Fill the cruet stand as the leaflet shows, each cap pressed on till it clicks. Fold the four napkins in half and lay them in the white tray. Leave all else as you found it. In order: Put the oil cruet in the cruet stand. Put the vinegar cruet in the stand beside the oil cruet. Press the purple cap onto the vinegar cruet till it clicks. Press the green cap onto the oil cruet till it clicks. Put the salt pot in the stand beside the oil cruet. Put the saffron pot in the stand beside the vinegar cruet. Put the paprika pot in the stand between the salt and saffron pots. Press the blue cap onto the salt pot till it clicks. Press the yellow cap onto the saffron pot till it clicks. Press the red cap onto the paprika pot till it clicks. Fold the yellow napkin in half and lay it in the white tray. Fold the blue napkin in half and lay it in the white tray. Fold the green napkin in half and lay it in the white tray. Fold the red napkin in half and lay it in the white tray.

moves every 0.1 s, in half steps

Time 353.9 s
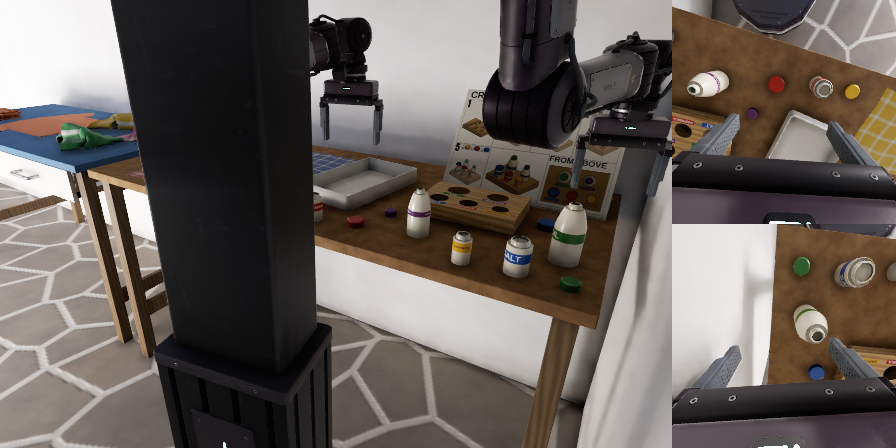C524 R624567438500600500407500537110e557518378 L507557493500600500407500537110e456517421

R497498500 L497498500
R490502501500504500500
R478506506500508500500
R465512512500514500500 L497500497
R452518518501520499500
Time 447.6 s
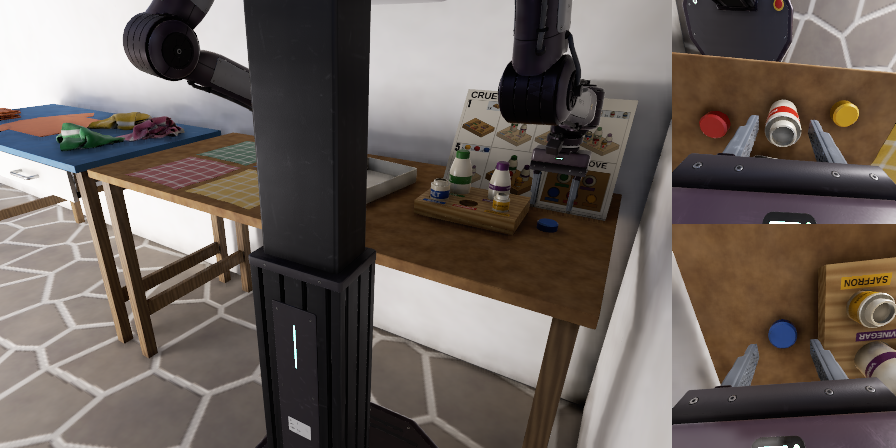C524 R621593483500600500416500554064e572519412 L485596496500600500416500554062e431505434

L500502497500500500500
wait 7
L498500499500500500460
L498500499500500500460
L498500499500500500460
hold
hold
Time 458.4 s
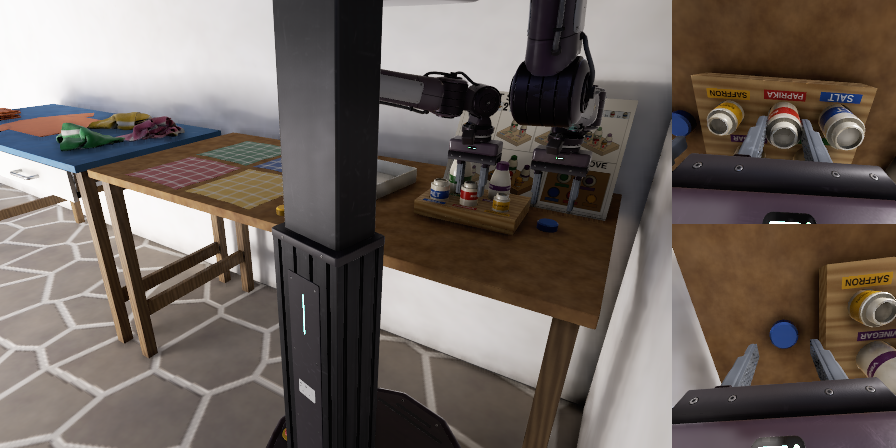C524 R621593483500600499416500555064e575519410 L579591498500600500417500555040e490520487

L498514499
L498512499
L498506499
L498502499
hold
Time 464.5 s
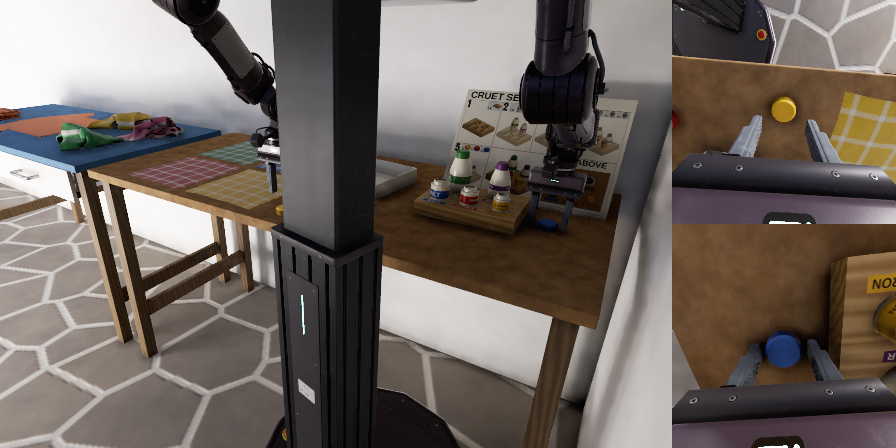C524 R621605483500600500416500555057e579519411 L465594507500600500416500554054e439483445

hold
hold
R499498497500500500460
R498498499500500500460
R498500499500500500460
hold
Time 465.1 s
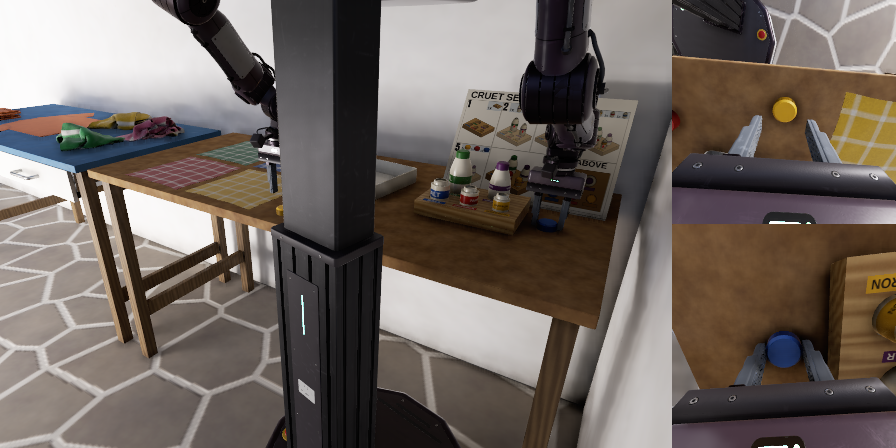C524 R621605483500600500416500555044e579519411 L465594507500600500416500554054e439483445

R501498498500500500460
R501498498500500500490
R501498498500500500490
R498500499500500500490
hold
hold
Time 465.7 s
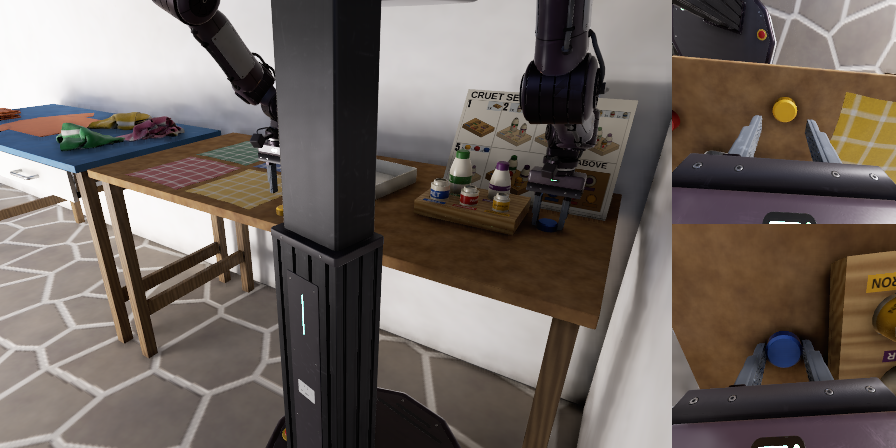C524 R621605483500600500416500555044e579519411 L465594507500600500416500554054e439483445

R499498497
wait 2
R499496497
R498480495 L499506497
R495462491 L499512497
R491440487 L497520496
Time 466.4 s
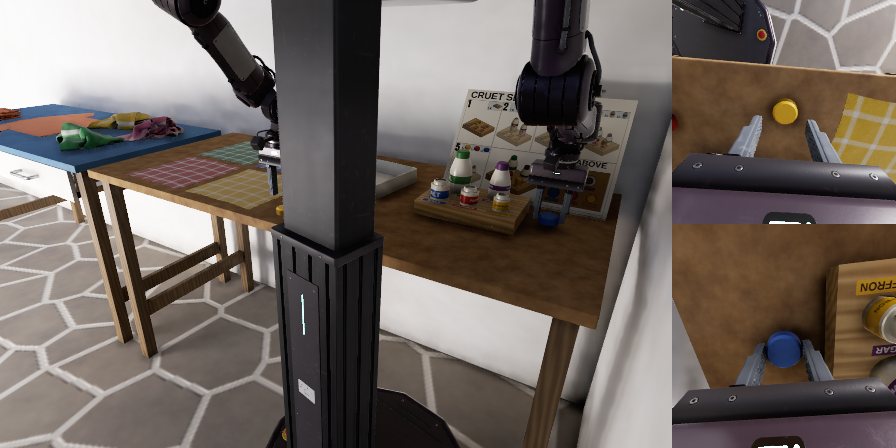C524 R621599482500600500416500555044e577519409 L465596507500600500416500554054e439484445

R485424484 L497524496
R477420484 L497524496
R463430489500500500500 L498520499
R442452496 L498514499
R423472503 L498508499
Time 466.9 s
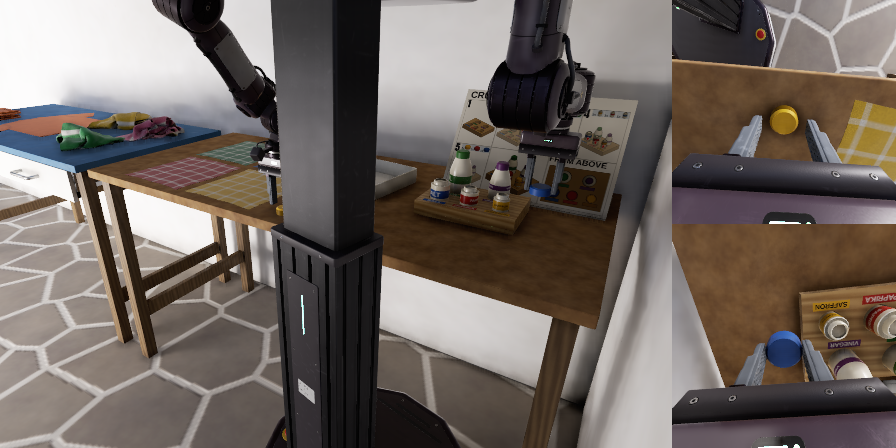C524 R609581480500600500416500555044e566520404 L465602507500600500416500554054e440486447

R416484508 L501506498
R415490515 L501508498
R421494526 L501508498
R425498537 L501508498
R427500545 L500508500
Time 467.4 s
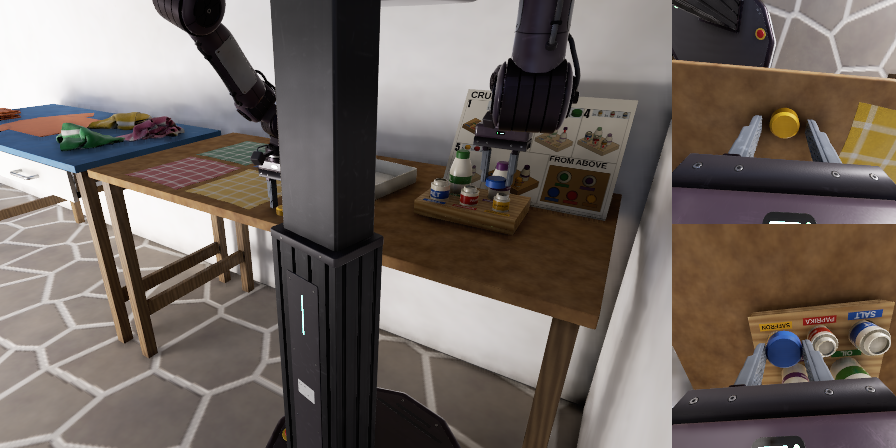C524 R587579487500600500416500555044e565519400 L465604506501600500416500554054e440487448

R433500548 L500508500
R446500538 L501506498
R461500526 L499504497
R481500513
R495500502
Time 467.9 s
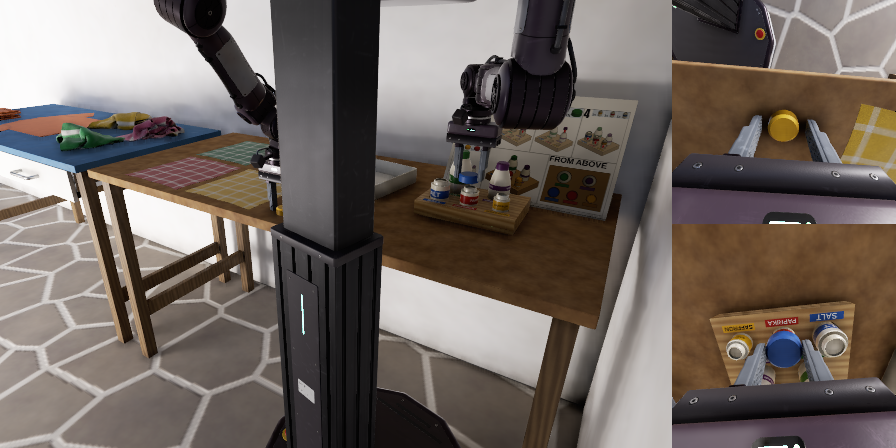C524 R576580495500600500416500555044e567520406 L465605507500600500416500554054e440488448

hold
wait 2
L501500498500500500460
L501500498500500500460
L501498498500500500460
hold
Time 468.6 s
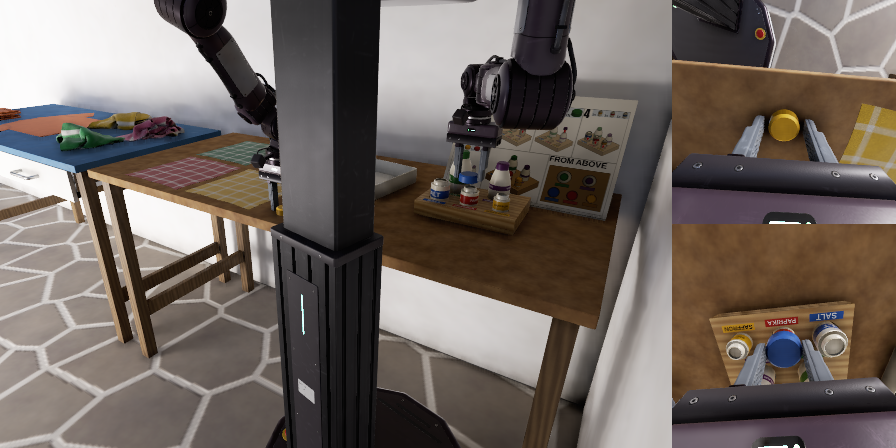C524 R576580495500600500416500555044e567520406 L465605507501600500416500554041e440488449

L501498498500500500460
L501500498500500500464
hold
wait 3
R489500508
R480500519
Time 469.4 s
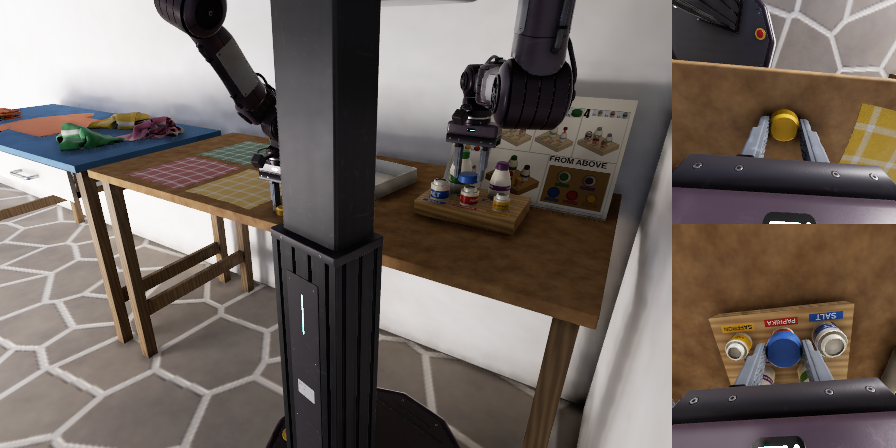C524 R575580496500600500416500555044e567520407 L465605507500600500416500554036e440488449

R470500530
R459500538
R455500543
R459502540
R472506526
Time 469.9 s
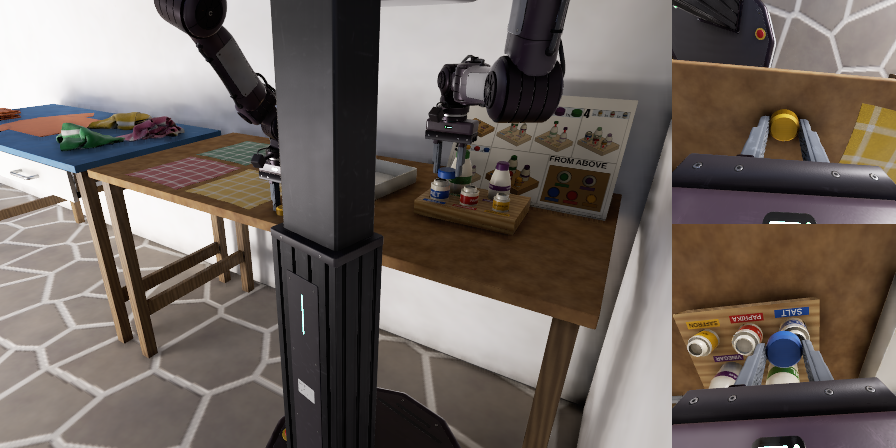C524 R565580507500600500416500555044e568519417 L465605507501600500416501554036e440488449

R489512510
R497512501
R499508497
R499504497
hold
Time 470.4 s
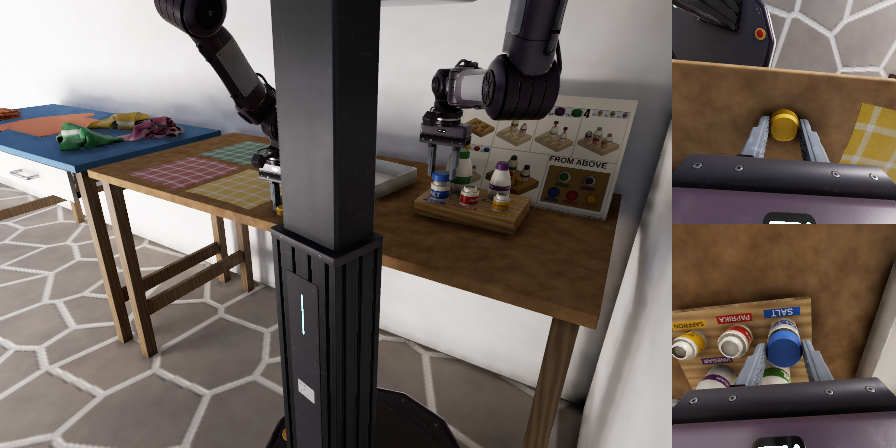C524 R563583508500600500416500555044e568519419 L465605507500600500416500554036e440488449

hold
R501502498
R501504498
R502506496
R502508496
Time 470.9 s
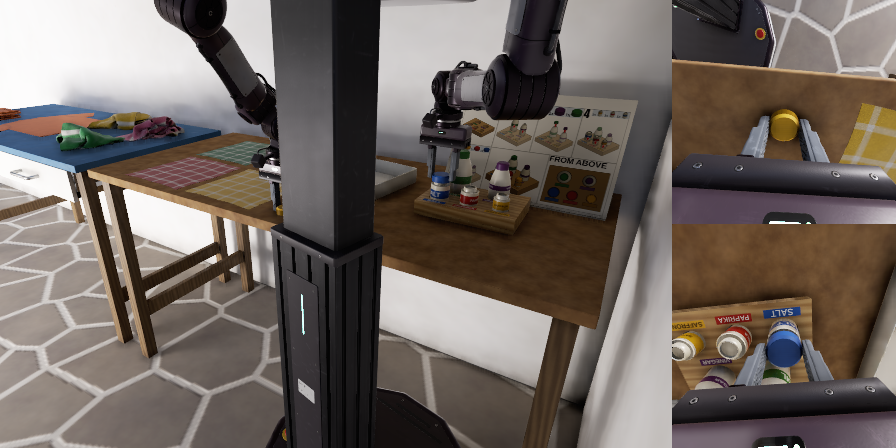C524 R563584508500600500416500555044e568519419 L465605507501600500416500554036e440488449

R499510497
R499510497
R501508498
R501510498
R501514498
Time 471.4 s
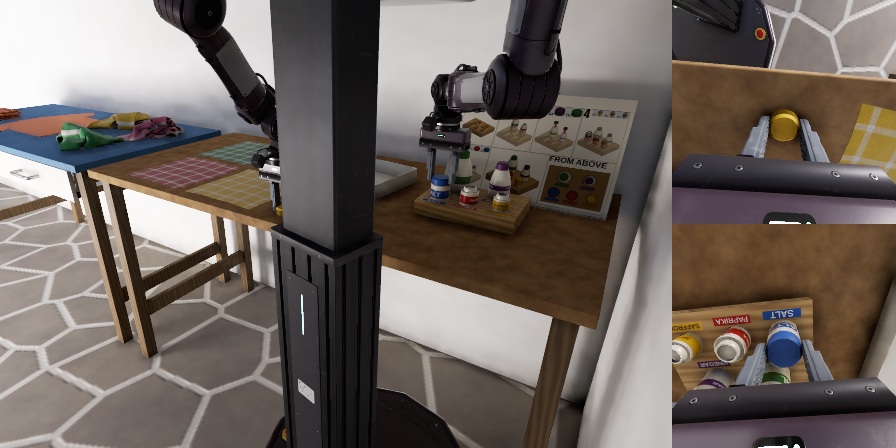C524 R563586508500600500416500555044e569519419 L465605506501600500416500554036e440488449

R501516498
R501516498
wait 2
R501510498
R501504498
R501498498
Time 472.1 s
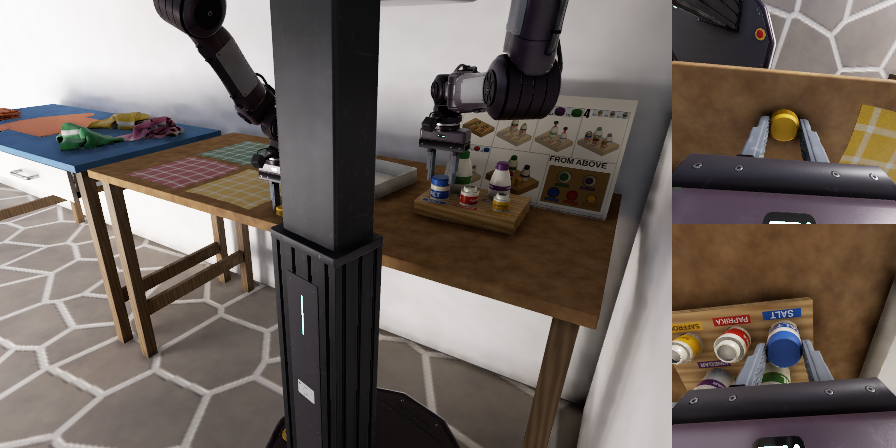C524 R563586508500600500416500555044e569519419 L465605506500600500416500554036e440488449

R501494498
R501492498
R501490498
hold
hold
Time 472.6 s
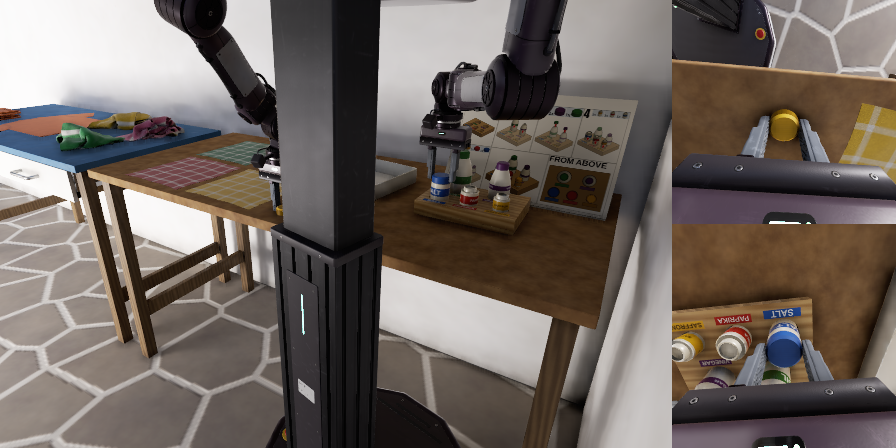C524 R563585508500600500416500555044e568519419 L465605507501600500416501554036e440488449

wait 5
R502502496
R502506496
R501508498
R501506498
hold
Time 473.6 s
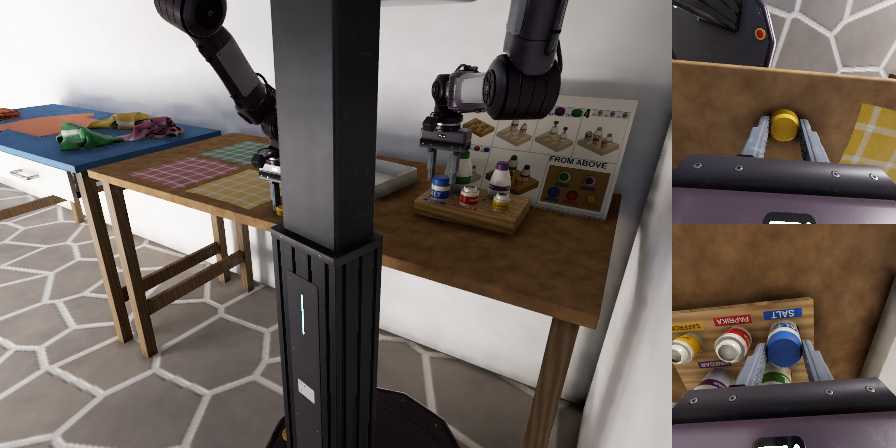C524 R563586508500600500416500555044e569519419 L465605507501600500416500554036e440488449

hold
R501502498500500500514
hold
hold
hold
hold
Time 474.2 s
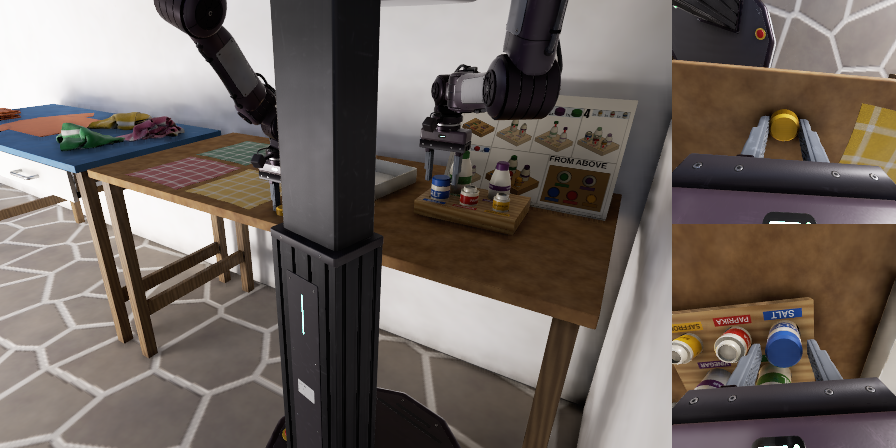C524 R563586508500600500416500555058e569519419 L465605507501600500416501554036e440488449

hold
hold
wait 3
R497482492 L503482499
R495468482 L504464500
R502468459 L514448498
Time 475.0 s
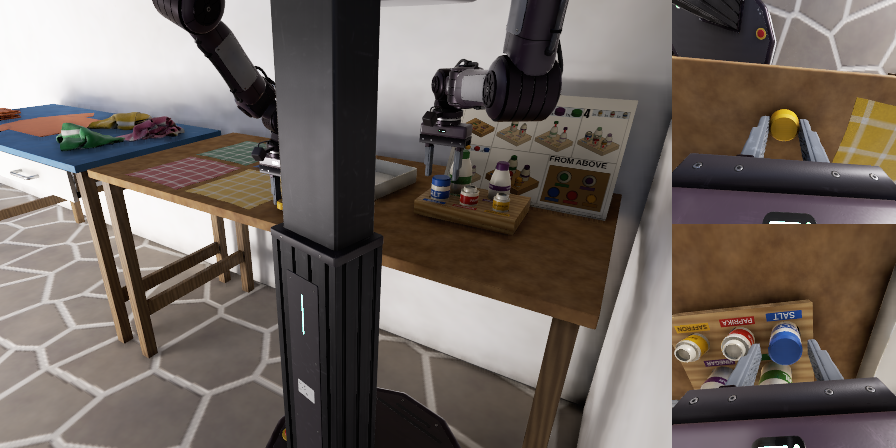C524 R563582506500600500416500555058e568519417 L466600507500600500416501554036e440487447

R511474436 L528440498
R518486422 L550452497
R521498419 L568474497
R523502420 L576486499
R527502422 L576490499
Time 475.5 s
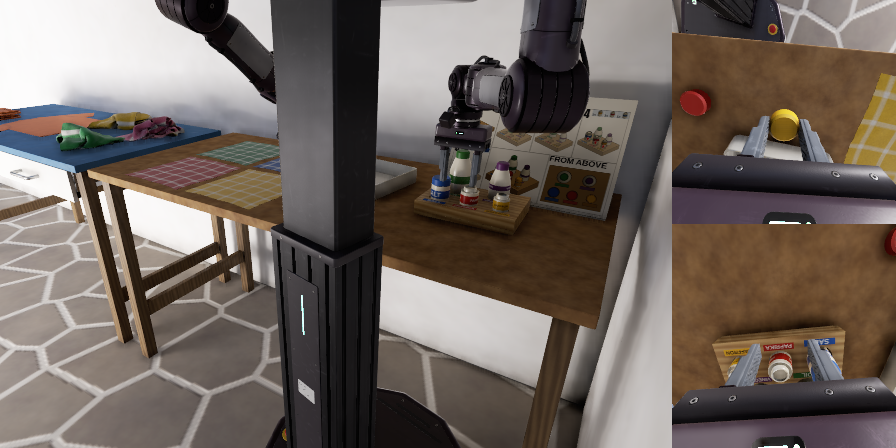C524 R568579485500600500416500555058e567519397 L482591507500600500416500554036e442487445

R534504425 L576490499
R539506428 L575490496
R546506431 L577490493
R552506434 L577488488
R554506435 L574488485500502500500
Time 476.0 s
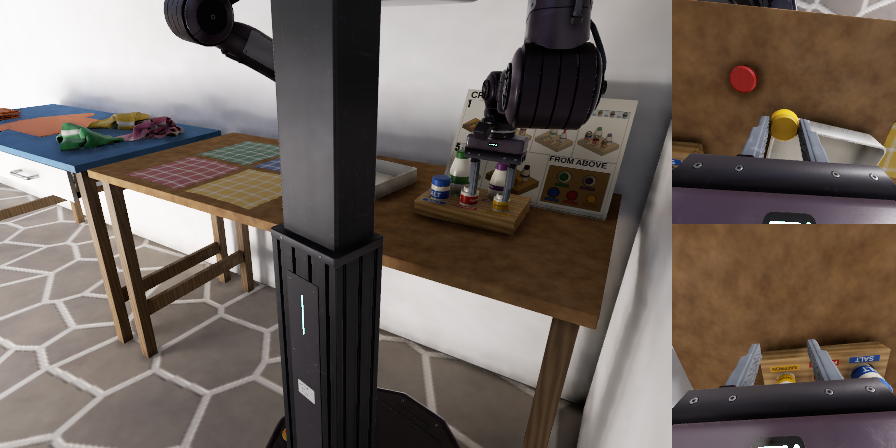C524 R581581465500600500416500555058e562514380 L504588505500600500416500554036e442493452

R553506437 L573490482
R552506438 L574490480
R552506438 L573488477
R553506437 L573488477
R552506438e464492505 L570488478
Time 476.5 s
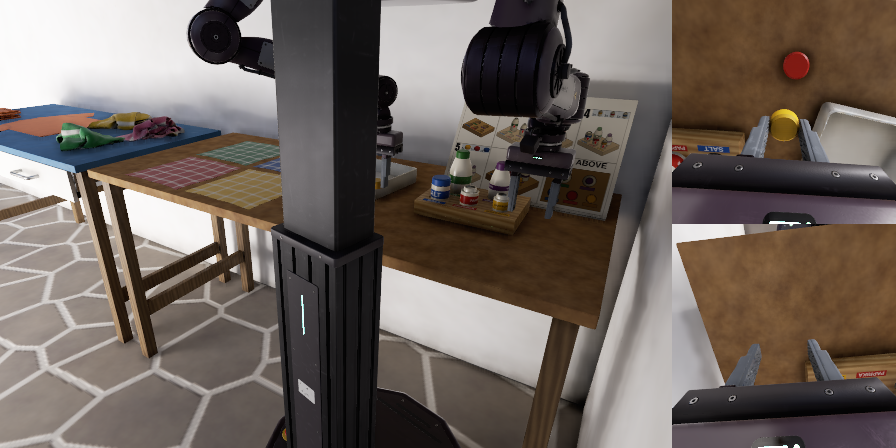C524 R596583448500600500416500555058e549510375 L524585499500600500416500555036e442502470

R542504449 L557490483
R529504463 L539494488
R514502480 L520496492
hold
hold
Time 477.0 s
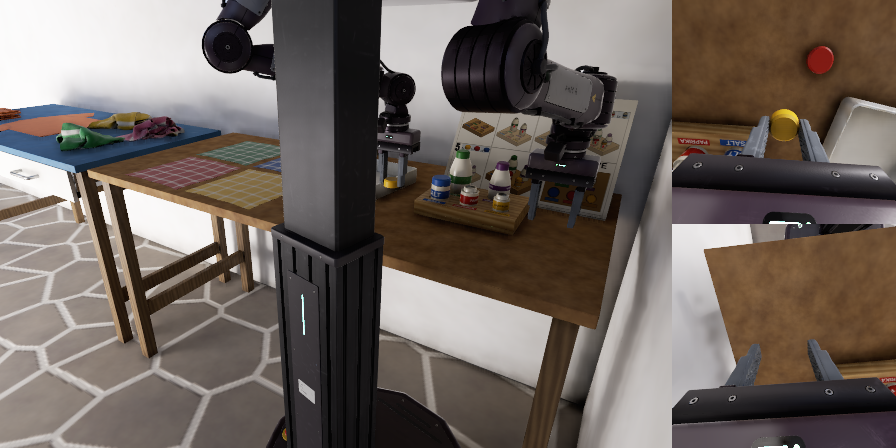C524 R601584441500600500416500555058e544509378 L531584497500600500416500555036e446506476

hold
hold
hold
R499498502
R498498504
hold
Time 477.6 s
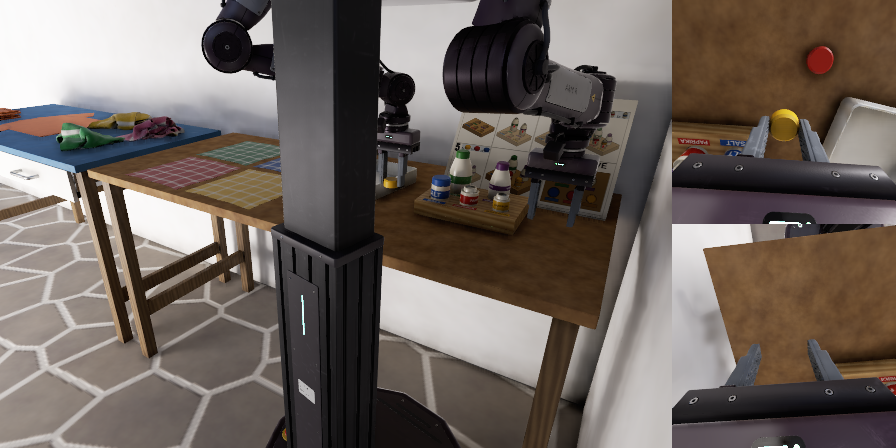C524 R601583442500600500416500555058e544509377 L531584497500600500416500555036e446506476

R498500499
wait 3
L500500500
hold
L506500496e502504519
L520498490e511512528
L538498485e528520525
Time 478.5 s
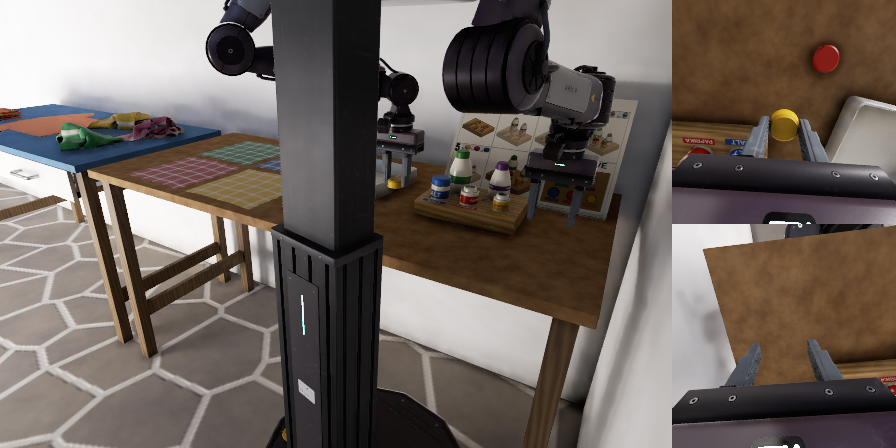C524 R601584442500600500416500555058e544509377 L535584496500600500416500555036e447508480

L560498476e548530525
L574498471e562534528
L577498468e569532522
L577498468500500500500e573528515
L576498470e573524509
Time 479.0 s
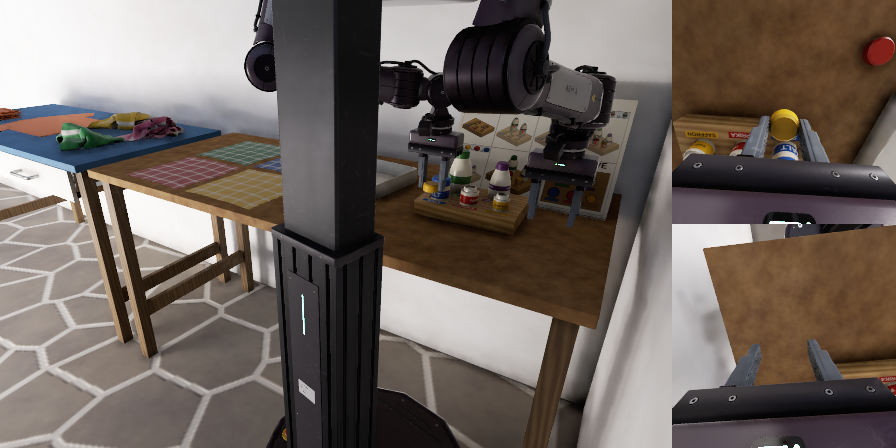C524 R601584442500600500416500555058e544509377 L554584489500600500416500555036e464516487

L576498470e573518504
L575498469
L575498474
L572498488
L566498501
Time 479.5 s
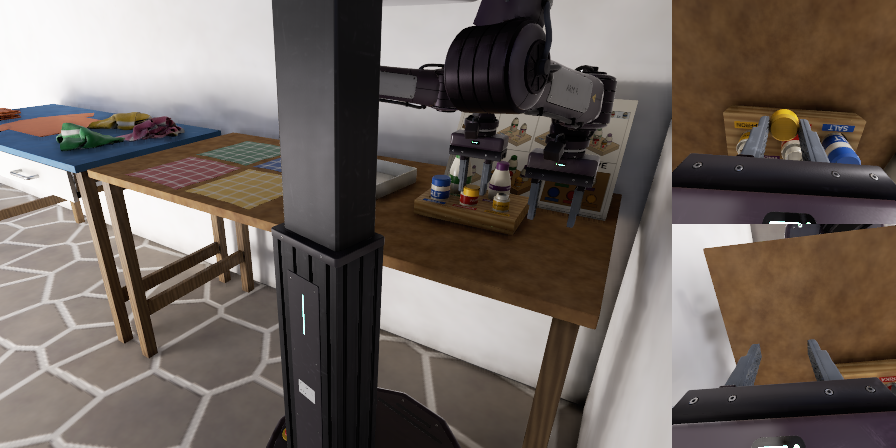C524 R601584442500600500416500555058e544509377 L577583483499600500416499555036e485520487

L561498512
L558498519
L554498522
L550502520
L540506515
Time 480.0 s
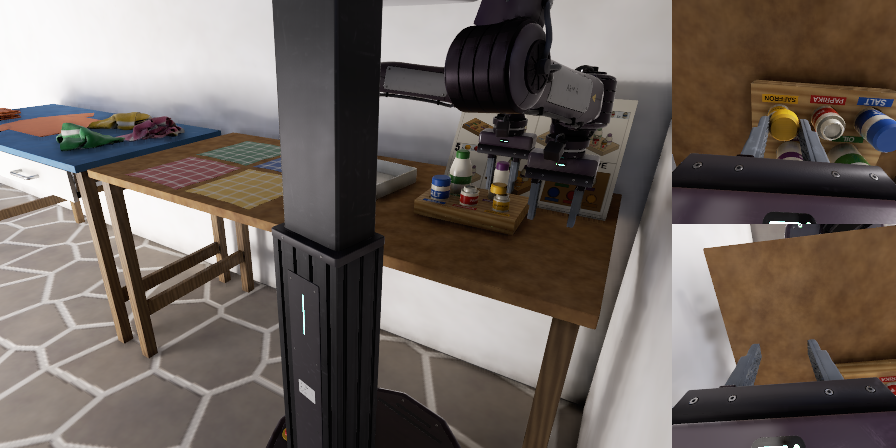C524 R601584442500600500416500555058e544509377 L593584487499600500416500555036e502518487

L524508509
L509506504
L499504502
L496502500
hold
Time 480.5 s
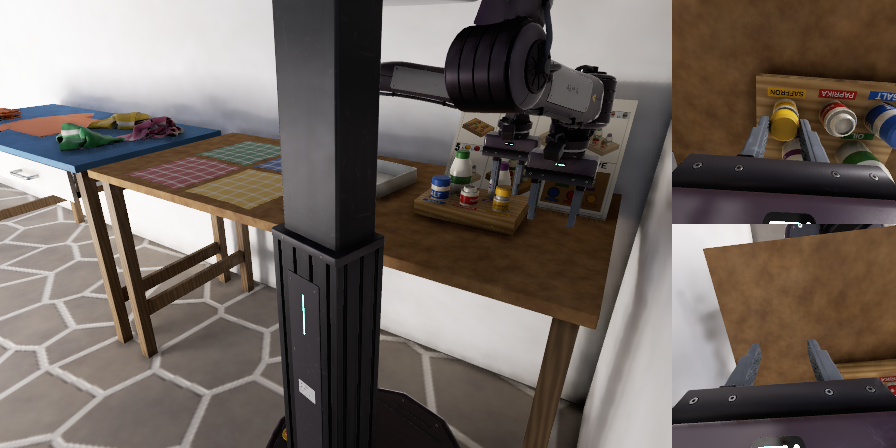C524 R601584442500600500416500555058e544509377 L595586488500600500416500555036e506517487

hold
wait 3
L495498502
hold
hold
hold
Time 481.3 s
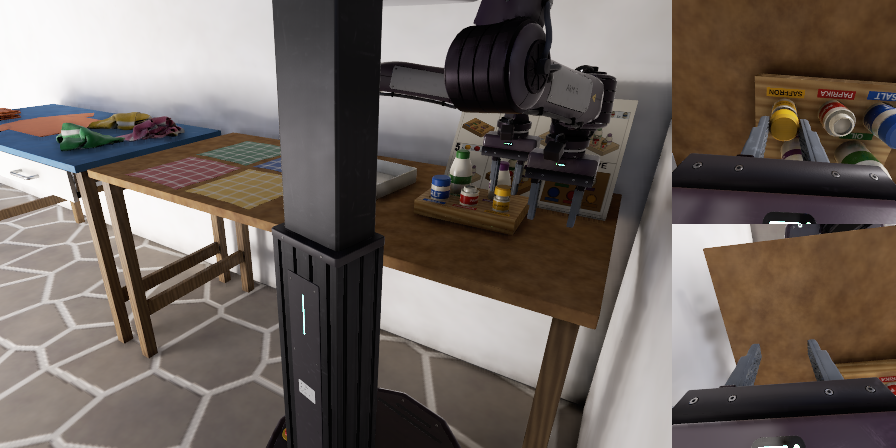C524 R601584442500600500416500555058e544509377 L595586489500600500416500555036e505518487

L497502501
L497504501
L498506499
L498508499
L497508501
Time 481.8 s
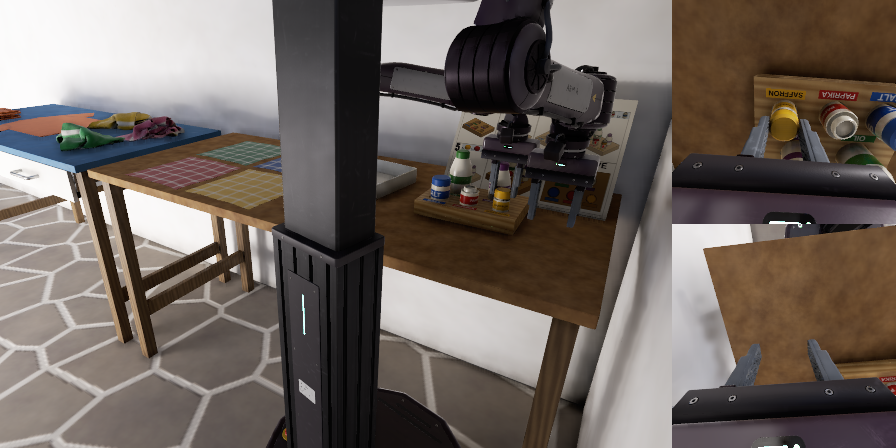C524 R601584442500600500416500555058e544509377 L595588489500600500416500555036e506518488

L497508501
L498508499
L497512501
L497516501
L497518501
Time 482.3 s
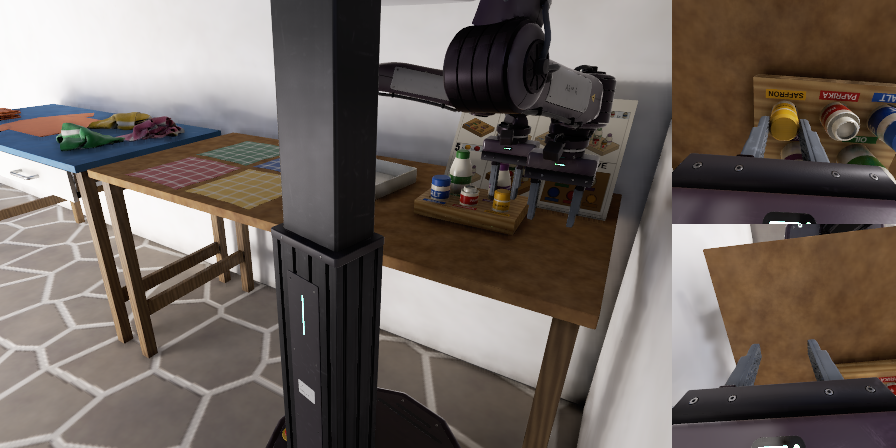C524 R601583441500600500416500555058e544509377 L595588489500600500416500555036e506517487

hold
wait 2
L496512500
L496504500
L496500500
L497496501
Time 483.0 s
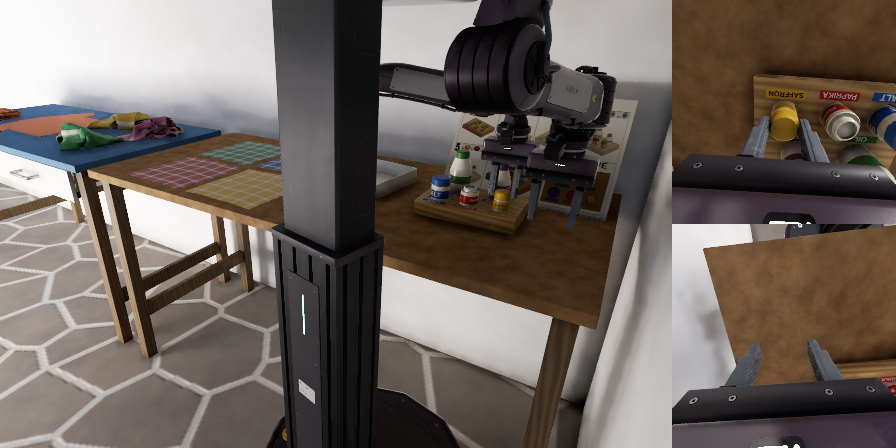C524 R601584442500600500416500555058e544509377 L595588489500600500416500555036e506518487

L496492500
L496490498
hold
hold
hold
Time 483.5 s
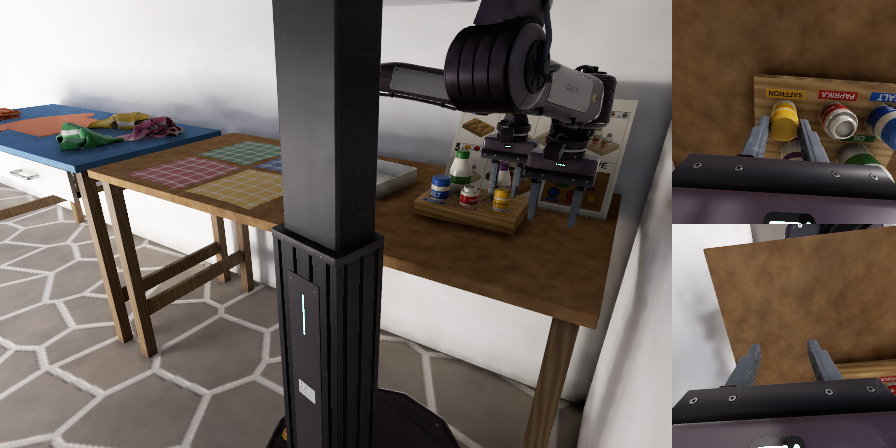C524 R601584442500600500416500555058e544509377 L595587488500600500416500555036e506518487

L497502501
L497506501
L497506501
L498504499
hold
hold
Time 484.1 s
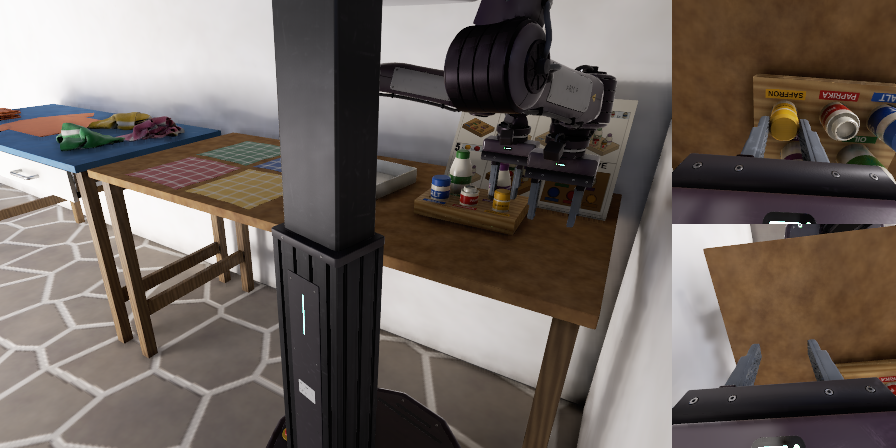C524 R601584442500600500416500555058e544509377 L595588489500600500416500555036e506517488

L497504501500500500521
hold
hold
hold
L498498499
hold
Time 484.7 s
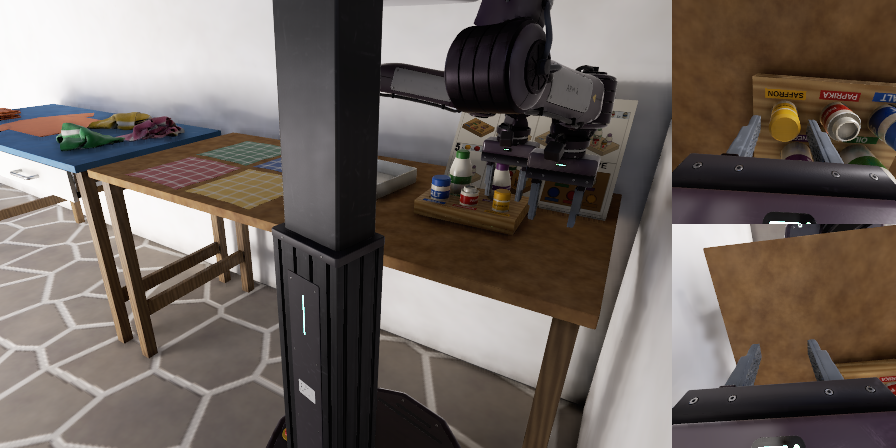C524 R601584442500600500416500555058e544509377 L595589489500600500416500555057e506517488

hold
hold
hold
hold
L489490486
L477480474
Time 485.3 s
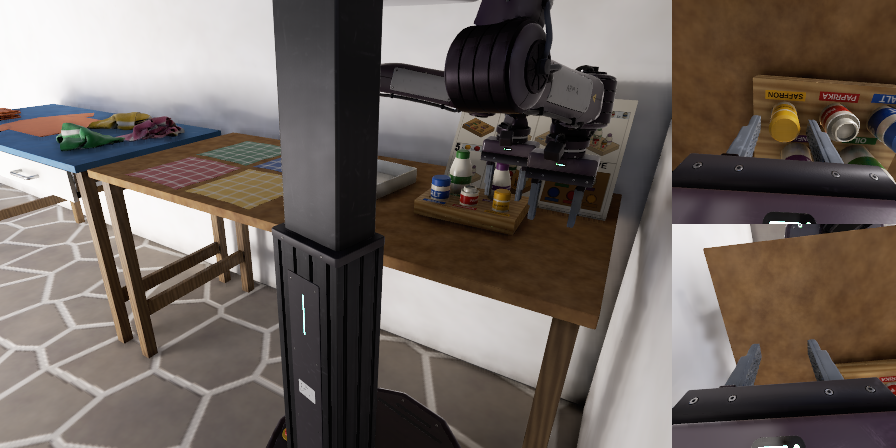C524 R601584442500600500416500555058e544509377 L594588487500600500416500555057e505518487

L456478468
L436480467
L424486474
L417494482
L414500490
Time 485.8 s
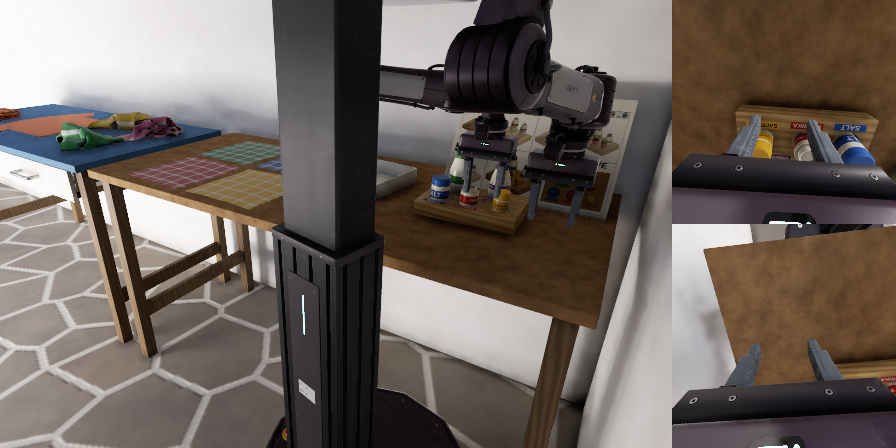C524 R601584442500600500416500555058e544509377 L577584480500600500416500555057e487520487

L416502495
L417504502
L416506508
L417508511
L417508511
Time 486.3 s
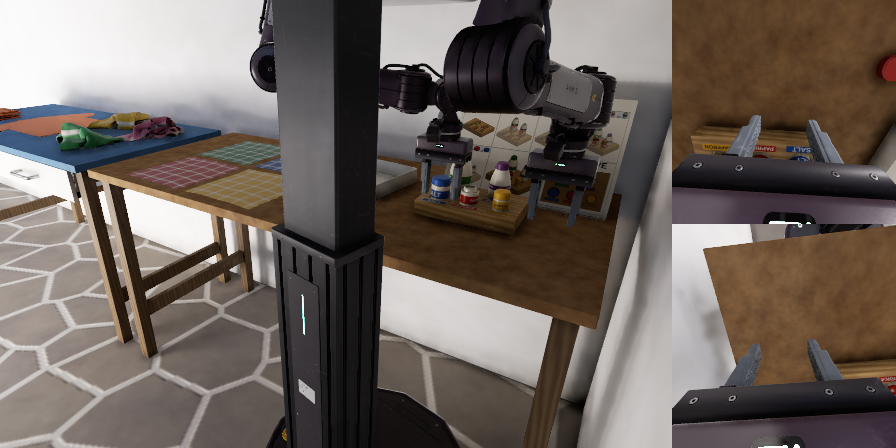C524 R601584442500600500416500555058e544509377 L556585481500600500416500555057e465516489

L416508513
L416506513
L417506511
L417508511
L417508511
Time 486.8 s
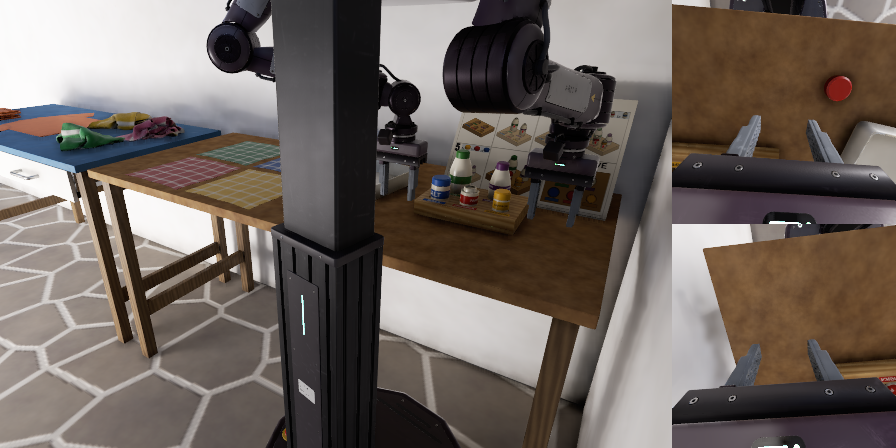C524 R601584442500600500416500555058e544509377 L531587484500600500416500555057e445506489

L419508512
L421514513
L426522511e455456496
L443526508e472470502
L464526505e486486502
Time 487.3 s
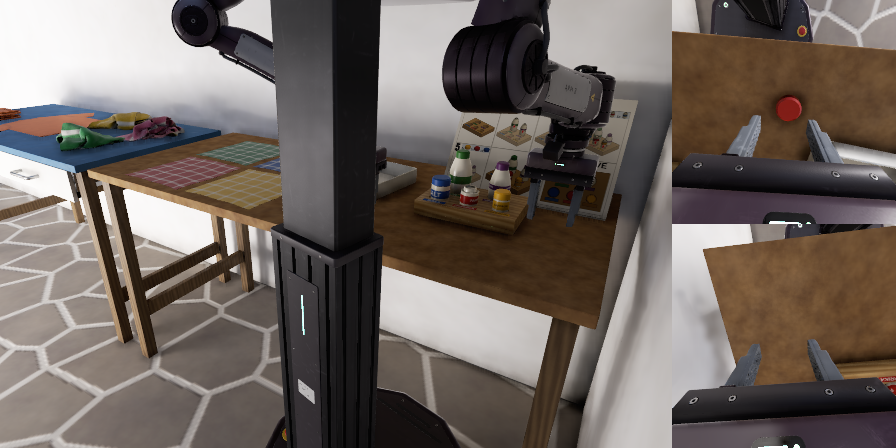C524 R601583442500600500416500555058e544509377 L511592487500600500416500555057e431494487

L484516501e496496500
L496506500
hold
hold
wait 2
L501500498
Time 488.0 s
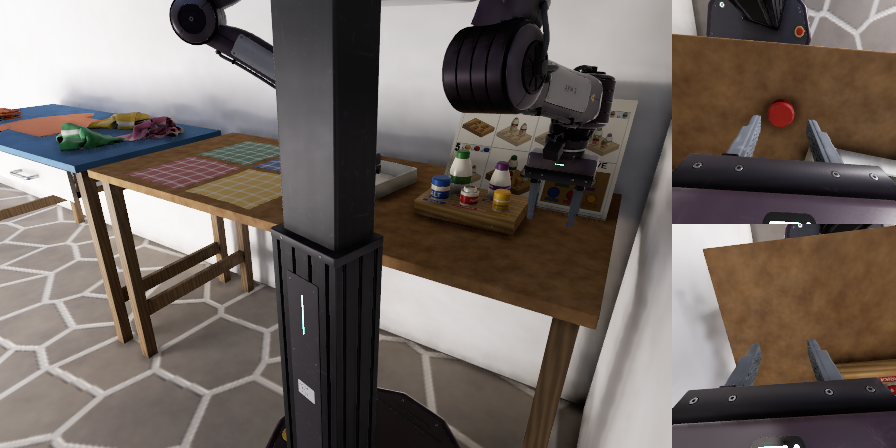C524 R601584442500600500416500555058e544509377 L509594488500600500416500555057e431494487

L502500496
hold
hold
hold
L502510501
